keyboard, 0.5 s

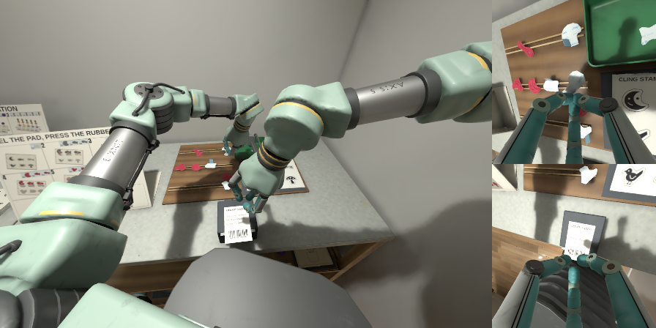R -1 339 241, -32 95 8, 92 33 -23, 11, tips 0 -14 147, 12 7 147, -12 7 147. L -67 439 559, -33 92 21, 85 19 49, 0, tips 0 6 145, 6 -4 146, -5 -2 145. Base. Camera 538, 0 67 74, 100 0 0

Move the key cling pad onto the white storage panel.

L> d21 f1 s5 e2 z25
